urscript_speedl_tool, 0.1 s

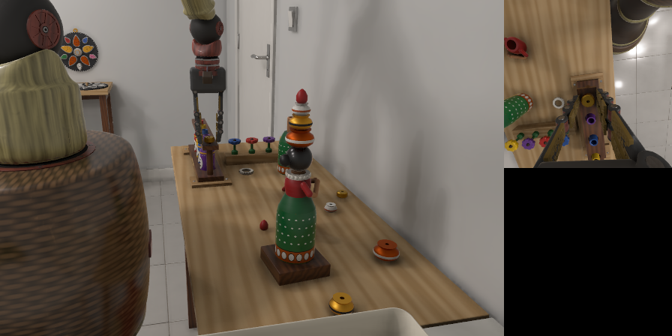R -115 312 1146, 0 100 0, -99 0 -14, 36. Camera 450, 0 34 94, 100 -1 0

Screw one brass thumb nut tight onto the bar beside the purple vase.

speedl(in_tool([-0.005, 0.003, 0.000, -0.01, 0.01, -2.24]), a=5)
rq_move(185)
